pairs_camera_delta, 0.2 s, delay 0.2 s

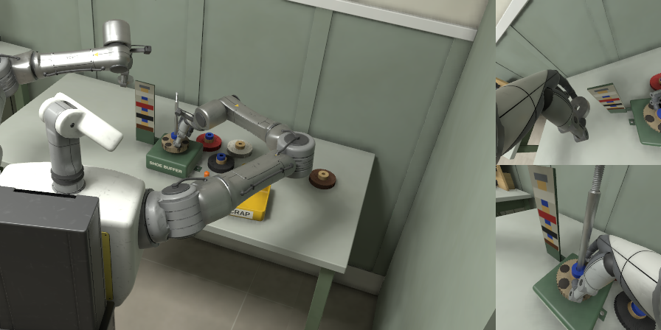R -244 -87 1878, -55 67 49, -3 -61 79, 16, tips 16 27 122, 18 72 123, 7 47 74, -10 44 66. L -387 -266 1773, -11 79 60, 14 61 -78, 26, tips 15 -20 122, 17 -78 124, 7 -49 68, -11 -47 60. Base. Camera 1929, 10 -79 -60

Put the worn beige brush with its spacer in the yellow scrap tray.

R: position x=+5 y=-36 z=-28 grip=-15 thumb thumb_x=+0 thumb_y=+5 thumb_z=-1 index index_x=+1 index_y=-5 index_z=-2 middle middle_x=+0 middle_y=+0 middle_z=-4 ring ring_x=+0 ring_y=+1 ring_z=-3 | L: position x=+0 y=+0 z=+0 grip=-15 thumb thumb_x=+1 thumb_y=-11 thumb_z=-2 index index_x=+2 index_y=+11 index_z=-3 middle middle_x=+0 middle_y=+0 middle_z=+0 ring ring_x=+0 ring_y=+0 ring_z=+0 | base forward=+0 left=+0 turn_left=+0.0
